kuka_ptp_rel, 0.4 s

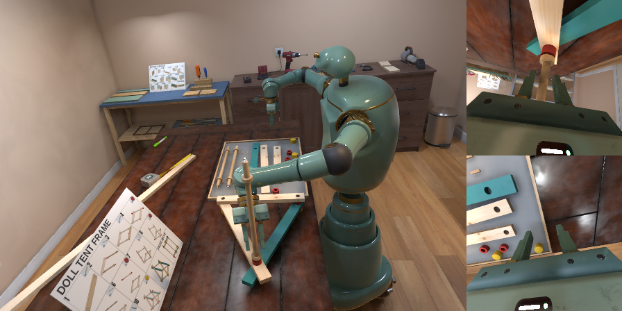R joints 104 74 -94 125 -123 112 14, 379 -329 123, 0 0 -100, 0 -100 0, 48. L joints 129 69 -140 91 -157 115 -96, 431 626 126, -12 70 -70, -98 -18 -1, 34. Torso joints 339. Base. Camera 338 1314 825, 15 -87 -48, -99 -11 -12

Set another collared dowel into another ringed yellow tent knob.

R: PTP_REL {A1 -0.73, A2 -7.22, A3 -0.43, A4 -2.97, A5 -4.13, A6 2.93, A7 10.90}
R: GRIP(33.0)
L: PTP_REL {A1 1.95, A2 -1.19, A3 -0.43, A4 1.41, A5 -0.05, A6 2.89, A7 -0.81}
